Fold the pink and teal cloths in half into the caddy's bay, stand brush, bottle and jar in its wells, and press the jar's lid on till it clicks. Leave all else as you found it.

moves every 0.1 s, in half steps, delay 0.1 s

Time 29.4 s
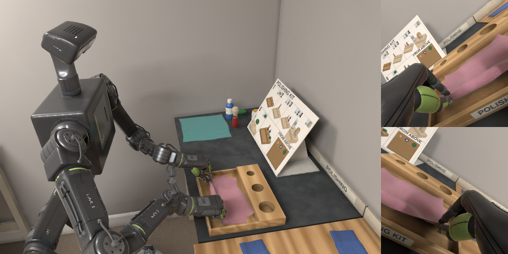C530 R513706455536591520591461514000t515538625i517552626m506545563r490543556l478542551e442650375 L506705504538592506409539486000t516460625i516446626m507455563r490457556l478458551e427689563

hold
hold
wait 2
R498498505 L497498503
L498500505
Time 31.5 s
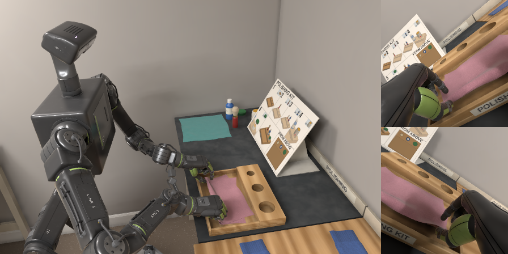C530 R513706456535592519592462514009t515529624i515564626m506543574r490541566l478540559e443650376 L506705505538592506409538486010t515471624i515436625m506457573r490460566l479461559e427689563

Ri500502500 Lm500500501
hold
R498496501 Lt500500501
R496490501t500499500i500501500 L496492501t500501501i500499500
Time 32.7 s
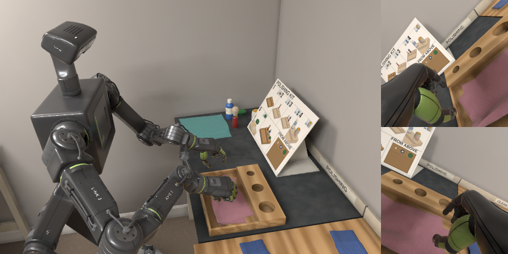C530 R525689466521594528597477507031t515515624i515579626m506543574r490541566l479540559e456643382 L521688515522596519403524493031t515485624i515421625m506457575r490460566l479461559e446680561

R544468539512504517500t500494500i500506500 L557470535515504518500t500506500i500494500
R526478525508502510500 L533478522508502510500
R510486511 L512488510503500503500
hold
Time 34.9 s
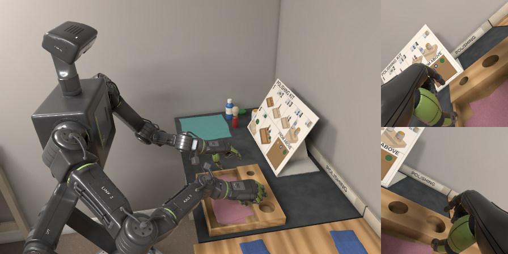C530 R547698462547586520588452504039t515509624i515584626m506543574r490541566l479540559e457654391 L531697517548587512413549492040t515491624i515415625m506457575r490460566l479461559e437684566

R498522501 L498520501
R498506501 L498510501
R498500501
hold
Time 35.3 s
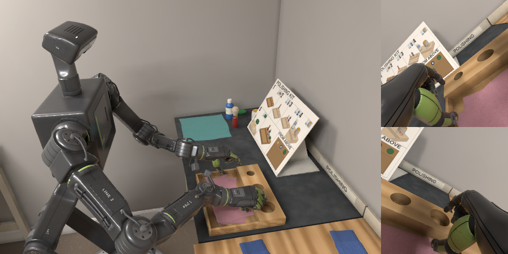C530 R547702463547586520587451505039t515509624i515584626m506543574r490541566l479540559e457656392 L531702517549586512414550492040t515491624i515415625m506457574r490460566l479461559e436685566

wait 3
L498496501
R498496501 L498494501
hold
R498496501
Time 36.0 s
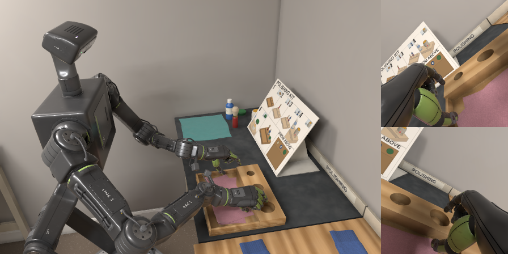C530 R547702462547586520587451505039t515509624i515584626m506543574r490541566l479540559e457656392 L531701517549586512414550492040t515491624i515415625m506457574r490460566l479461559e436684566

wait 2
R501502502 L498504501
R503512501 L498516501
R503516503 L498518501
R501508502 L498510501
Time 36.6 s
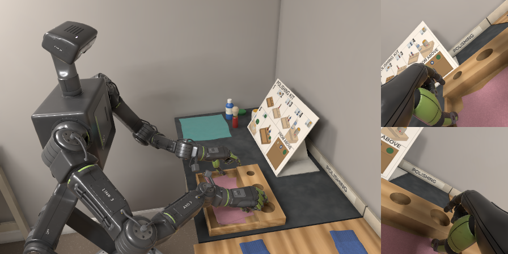C530 R547704463547586520587451505039t515509624i515584626m506543574r490541566l479540559e457657393 L531704517549587512414550491040t515491624i515415625m506457575r490460566l479461559e436685566

R498502501 L498506501
R498502501 L499506503
L499506503
L499506504500500500500t501502500
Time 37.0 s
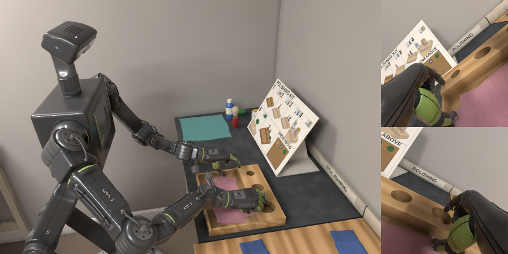C530 R548705463548586520587451504039t515510624i515584626m506543574r490541566l479540559e457658393 L531704516549587512414550491038t514489624i515415625m506457574r490460566l479461559e435685565

R497502499 L505504502
R494502496t500498501 L513504502t502503500
R491502493 L519504500
R490500491 L521504499t502504500
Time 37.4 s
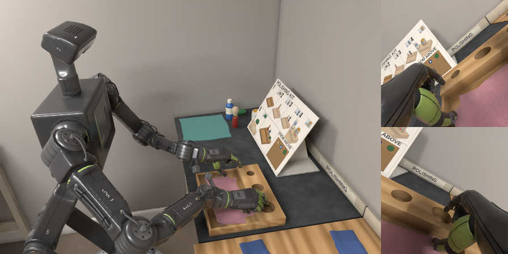C530 R547705462547586520587451504037t516511625i515584626m506543574r490541566l479540559e456658393 L533704516549587511414550491039t515489624i515415625m506457574r490460566l479461559e437684565

R490502489t498496500 L521504499t501504501
R490502491t498495500 L521504499
R490502491t498495499 L521504499
R492502490t498494499 L521506499t502502500
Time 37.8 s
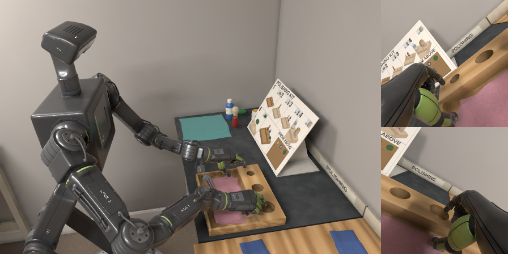C530 R545705460548586520587451504037t516512625i515584626m506543574r490541566l479540559e454657391 L538704516548587511413549492041t514492625i515415625m506457574r490460566l479461559e440683562

R493502492 L515506501
Rt497494500 L507506502t502501500
Rt497494500 Lt502501500
hold
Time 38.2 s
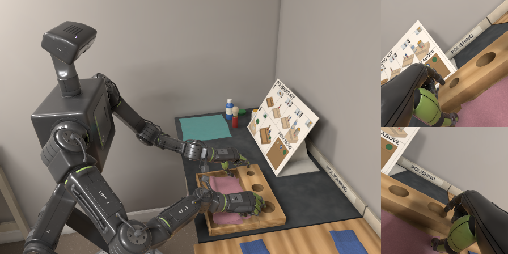C530 R544705459548586520587451504039t515510624i515584626m506543574r490541566l479540559e454657390 L541704515548587511413549491041t515492624i515415625m506457574r490460566l479461559e442683561

Lt502500500
R498496501
R497494499
R494490496t498495499
R490484491
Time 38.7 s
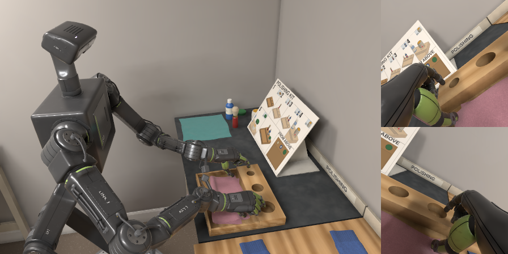C530 R544704459547586520587451504042t514507624i515584626m506543574r490541566l479540559e453657389 L541704515548587511413549491040t515491624i515415625m506457574r490460566l479461559e442683561

R483482483t500501500
R475488473t502504501
R472500470
R479508478t501503500
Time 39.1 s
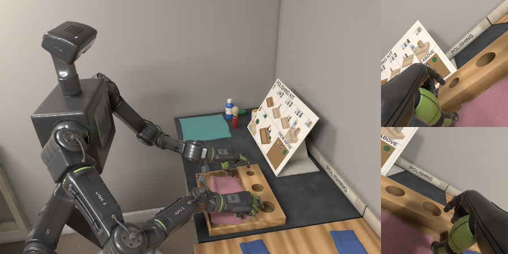C530 R540702454548586520587451504042t514507624i515584626m506543574r490541566l479540559e449655383 L541704515548587511414549491040t515491624i515415625m506457574r490460566l479461559e441683562

R488510490
R495510498
R498506501
hold
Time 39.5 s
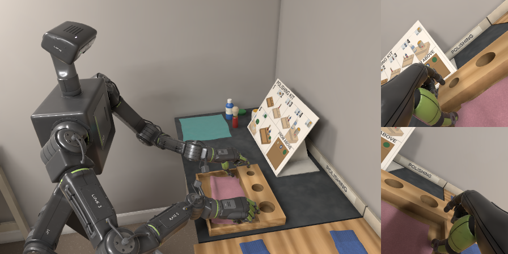C530 R538704451547586520587451504039t515509624i515584626m506543574r490541566l479540559e447655382 L541704515549587511414549492040t515491624i515415625m506457574r490460566l479461559e441683562

hold
hold
R499500503
R499502503
R498504501
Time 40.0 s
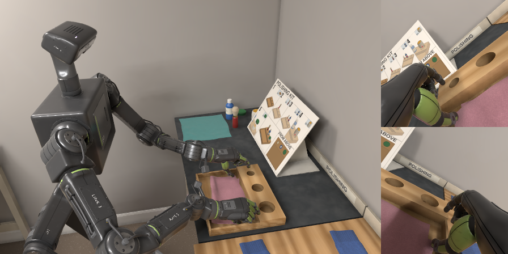C530 R538705451548586520587451504039t515510624i515584626m506543574r490541566l479540559e447656383 L541704515548587511414549491040t515491624i515415625m506457574r490460566l479461559e441683562

R498504501
hold
Rt500498501
R505500502
R512500504t500497500
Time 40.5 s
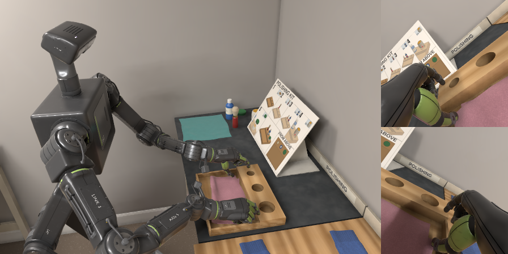C530 R538705451547586520587451504038t515511625i515584626m506543574r490541566l479540559e447656383 L541704515549587511414550491040t515491624i515415625m506457574r490460566l479461559e441683561

R517502505t500497500
R518502504t500497500
R518502504t499497500
R518502504
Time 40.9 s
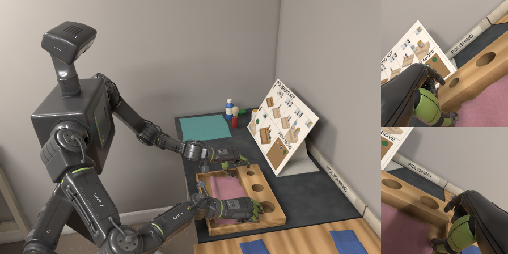C530 R542705452547586520587451505039t516510625i515584626m506543574r490541566l479540559e450656385 L541704515549587511414550491040t515491624i515415625m506457574r490460566l479461559e441683561

R518500504
R518500504t499497500 Lt502502500
R514502503
hold
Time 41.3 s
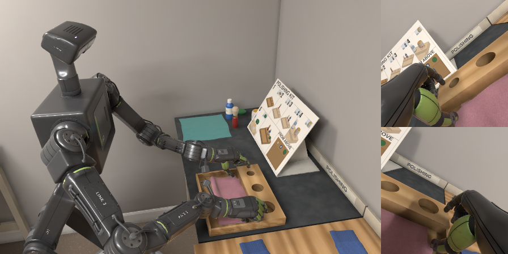C530 R546705453547586520587451505040t516509625i515584626m506543574r490541566l479540559e452656387 L541704515548587511414549491040t515491624i515415625m506457574r490460566l479461559e441683561

R500502500
hold
R500502500t498499499
R500496500 L499498503
R498484501 L499488503
R493466509501500502500 L495470504501500504500t502502500
R484450521503500509500t501501501 L489452504504500511500t499500500
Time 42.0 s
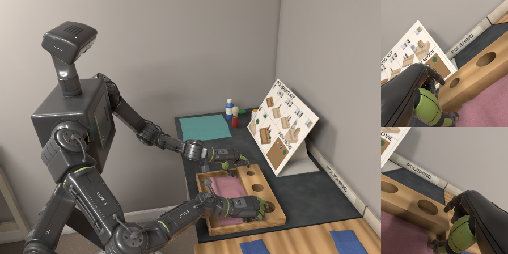C530 R546703453547586520587451504041t514508624i515584626m506543574r490541566l479540559e452654386 L541703515548587512413549492041t517492624i515415625m506457575r490460566l479461559e442682562

R473444537507498519500 L480446509509500518500t498499500
R463448551510498528500 L475446513511500526500
R459450557512496532500e534456507 L471452515514500533500
R458452562512496532500e536456511 L471454513515500535500
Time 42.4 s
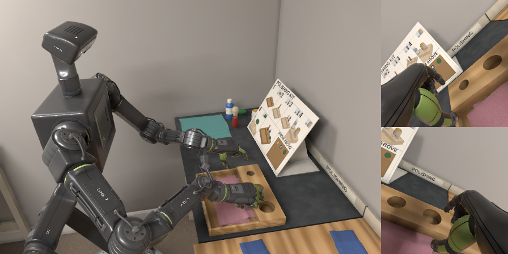C530 R540692462532591526594466503040t515509625i515585626m506543574r490541566l479540559e458646386 L536692518534593518406535494041t515491624i515415625m506457574r490460566l479461559e448678562

R463458551508496529500 L474460511513500529500
R471470538506496521500 L480470509509500520500
R483480523505498513500 L488482507507500512500
L494490502
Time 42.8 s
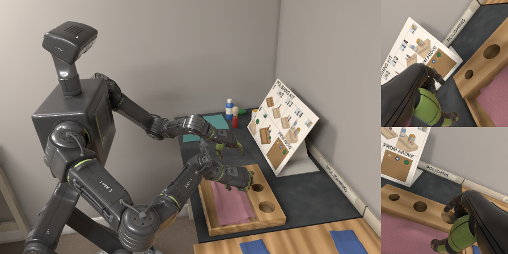C530 R532685471514594532599484504040t515509625i515585626m506543574r490541566l479540559e462641388 L530685520515595526401517497040t515491624i515415625m506457574r490460566l479461559e454674560

R497496503
hold
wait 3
L497500503
hold
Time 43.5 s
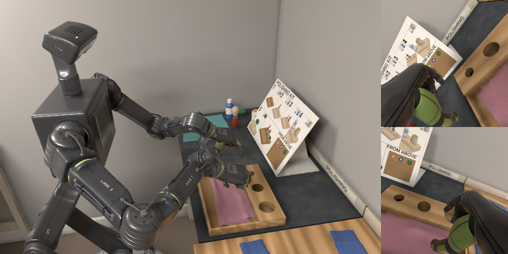C530 R532684472513594532599485504040t515509625i515585626m506543574r490541566l479540559e463641388 L530684520514595526401516497040t515491624i515415625m506457574r490460566l479461559e454674559

hold
hold
B500501503
B500505513
B499510528
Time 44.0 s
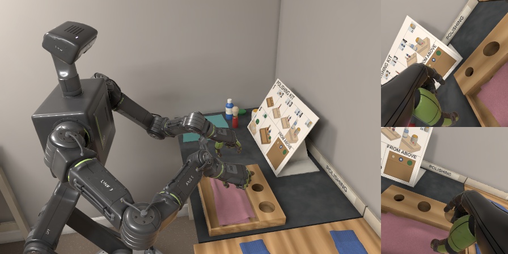C530 R532684473513594532599485504040t515509625i515585626m506543574r490541566l479540559e464641390 L530685521514595527401516496040t515491624i515415625m506457575r490460566l479461559e453674561

B499515542
B498519553
B498523562
B497525569
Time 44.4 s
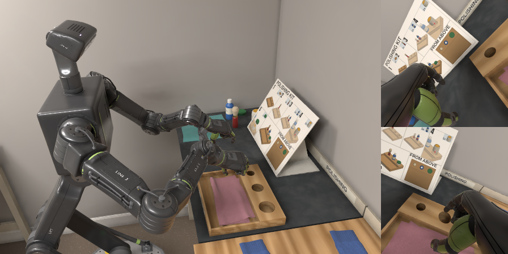C530 R532684495509594534598485516040t515509625i515585626m506543574r490541566l479540559e474641403 L525685542511595528402516485040t515491624i515415625m506457574r490460566l479461559e444674573

B497526572
B497526572
B498525569
B498523564
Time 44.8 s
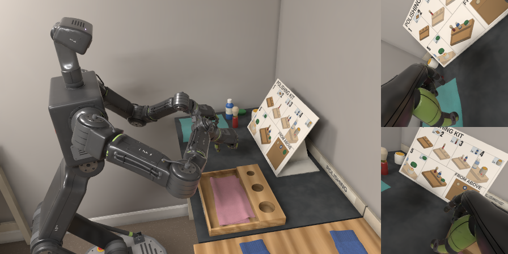C530 R525684541501594535591485539040t515509625i515585626m506543574r490541566l479540559e491641441 L506685585504595530409516462040t515491624i515415625m506457574r490460566l479461559e418674597

B498520555
B498516544
B499511530
B500505516
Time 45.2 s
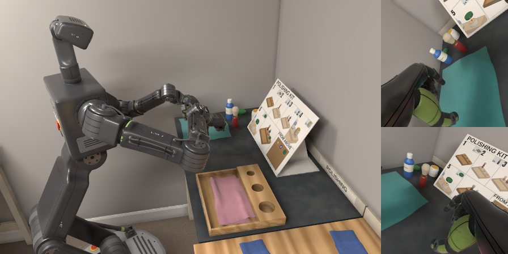C530 R514684569496594534584485552040t515509625i515585626m506543574r490541566l479540559e496641463 L489685610499596530416516448040t515491624i515415625m506457575r490460566l479461559e402674607

hold
hold
hold
hold
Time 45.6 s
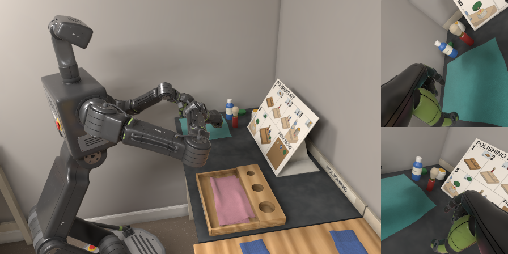C530 R513684571495594534583485554040t515509625i515585626m506543574r490541566l479540559e496641464 L487685612499595530417516447040t515491624i515415625m506457574r490460566l479461559e402674607

hold
R495500510500504500500 L500502513500504500500
R493506517499508503500 L509506524499508503500
R491514533498514505500 L519512542498514505500
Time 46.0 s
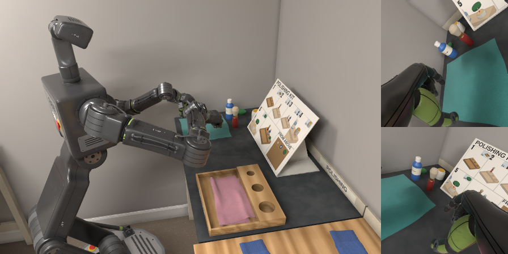C530 R513685572495594535584485552040t515509625i515585626m506543574r490541566l479540559e496642466 L488685613499595530416515449040t515491624i515415625m506457574r490460566l479461559e401673608

R491520546498522507500 L525516559498522505500
R488522555498526507500 L531520574496526508500
R486524560498528507500 L533524580496528508500
R484526561496530508500 L535524581496528508500
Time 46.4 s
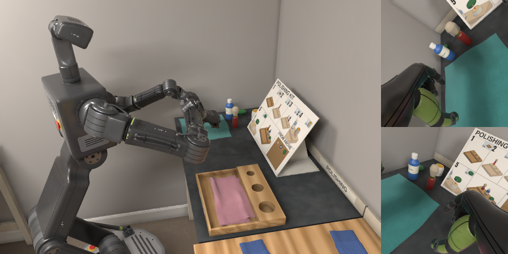C530 R511690583496594534592491538040t515509625i515585626m506543574r490541566l479540559e495648482 L494690627498596528408508463040t515491624i515415625m506457574r490460566l479461559e401668615

R485526559497530510500e479514590 L535522579496530508500
R488524555498528507500 L533520573498528505500
R490520548498524507500 L530518566498524505500
R489514534498516505500 L521512548499518503500
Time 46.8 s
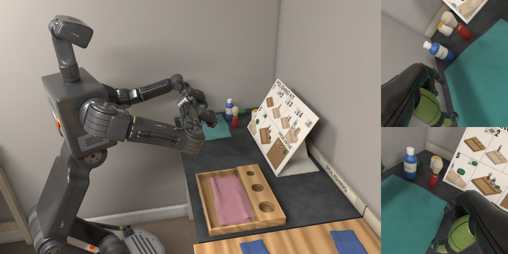C530 R509696596497595532599498517040t515509625i515585626m506543574r490541566l479540559e490651500 L502696644497597526401502483040t515491624i515415625m506457574r490460566l479461559e406659619

R492506520499510503500 L514504527500512500500
R496502508500506500500 L506500511
hold
hold
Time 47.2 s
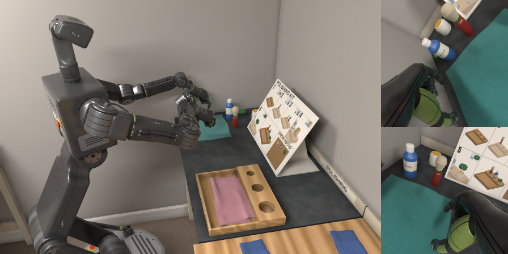C530 R508698600497595532600500510040t515509625i515585626m506543574r490541566l479540559e488651504 L505697649498597525400500490040t515491624i515415625m506457574r490460566l479461559e409657619

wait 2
L497498499
hold
R501498497 L499496496
hold
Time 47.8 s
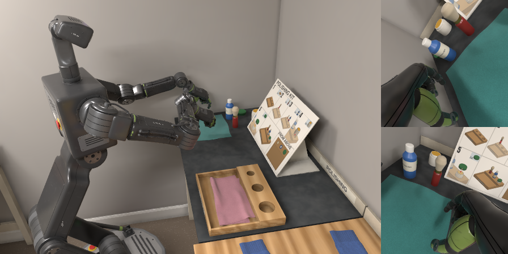C530 R508698600497595532600500510040t515509625i515585626m506543574r490541566l479540559e488651504 L505697649498597525401501490040t515491624i515415625m506457574r490460566l479461559e408657619

hold
hold
R497510497 L497510497
R498532494 L494534496
R498548494 L492550496
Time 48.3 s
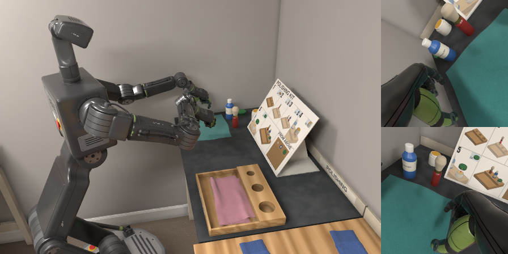C530 R508700599497595532600500510040t515509625i515585626m506543574r490541566l479540559e487653504 L505699649498597525401501490040t515491624i515415625m506457574r490460566l479461559e408658618

R499552496 L492552496
R499544496 L492542496
R499532496 L495532498
R499518496 L497520499
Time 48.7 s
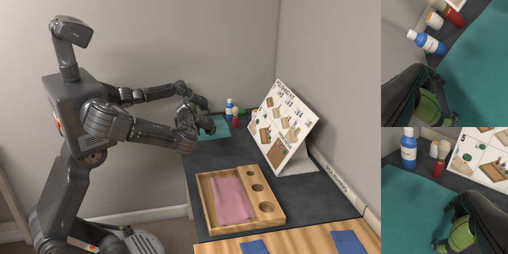C530 R508710599497595532600500510040t515509625i515585626m506543574r490541566l479540559e484657504 L503710649498597525401500490040t515491624i515415625m506457574r490460566l479461559e407661616

R499512496 L499512496
R497506499 L499508498
R497508499t500502500i500497500 L497508499t501499500
Rt500506500i501492500m500500497r500500497l500500498
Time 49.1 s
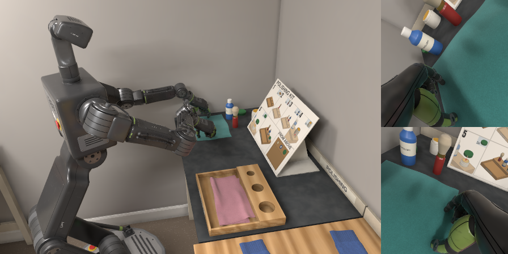C530 R508712599497595532600500510040t515509625i515584626m506543574r490541566l479540559e484658504 L504712648498597526400501490041t514492624i515415625m506457575r490460566l479461559e408661616

Rt500508500i501491500 L496508501
Rm500500497r500500497l500500497
Rm500500497r500500497 Lt503498501
Rt500506499i500498499m500500497l500500498
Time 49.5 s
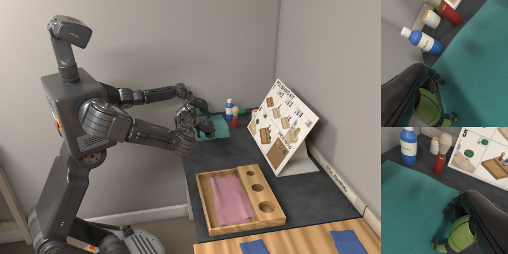C530 R507712599496595532599500510035t515510625i516577626m506543571r490541563l479540557e484658504 L504712648498597526400500490041t514492624i515415625m506457574r490460566l479461559e408661616

Rr500501498
Rt500505500i499500500r500501500 Lt503497500
Rm500500501l500500501 Lt502498500i500503500
Rt500504500m500500502r499499502 Lt501494500i500508500m500500498r500500499l500499499
R501504497m500500503l500500502 L498508501500500500500t502489500i501513500m500500497r500500497l501500497
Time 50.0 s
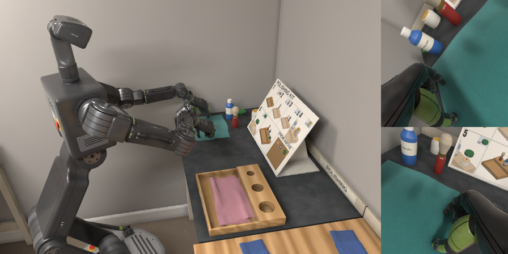C530 R507712599496595532599500510034t515510624i515577625m506543569r490541561l479540556e484658504 L503712649498597526400500490040t514492624i515416625m506457574r490460566l479461559e408661616

Rr500499502 Lt501491500i500509500m500500497l501499497
R501504496500500500500t500503500i500504500m500500504r500500504l501499503 L496508499t501493500i500505500m500500497r500500497
R499506496t500498500i500510500r500500502 L493508498499498503500m500500497r500500497l500500498
Rt500509500i500492500r500500502 Lt502490499i501507499m500500497l500500498
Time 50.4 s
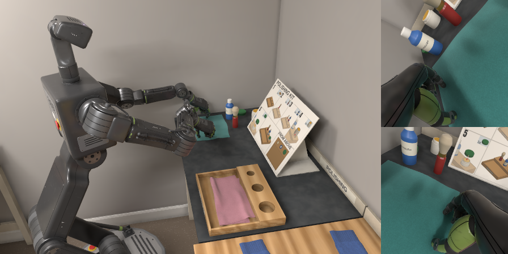C530 R507712599496594533599500511034t515511624i515578625m506543574r490540565l479539559e484658504 L504712648497597525401500490033t514487624i515422625m506456570r490460562l479460556e409661616

Rt500513500i500488500 Lt502481497i502518497m500500497r500499498l500499498
Lt503472494i504528493m500500497r500499498
R497504497t499512500i500501499 Lt503473493i504528492m500500497r500499497l500499498
Rt499511500 Lt502481494i503520493
